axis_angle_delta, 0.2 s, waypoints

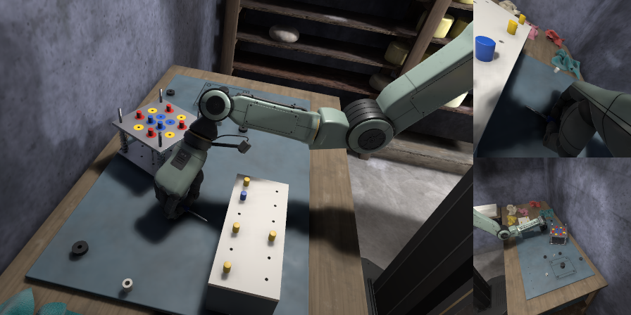R 688 200 893, 0 0 -100, 44 90 -1, 1, tips 22 41 128, 25 68 130, 8 53 86, -13 48 76. Base. Camera 547 664 1493, 5 -75 -66, -98 -17 12

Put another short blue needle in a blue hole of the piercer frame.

position: 0.0 0.0 1.1; gripper: 0.0; thumb: 0.1 0.3 -0.1; index: 0.1 -0.3 -0.1; middle: 0.0 0.0 -0.4; ring: 0.0 0.0 -0.2
base: 0.0 0.0 0.0
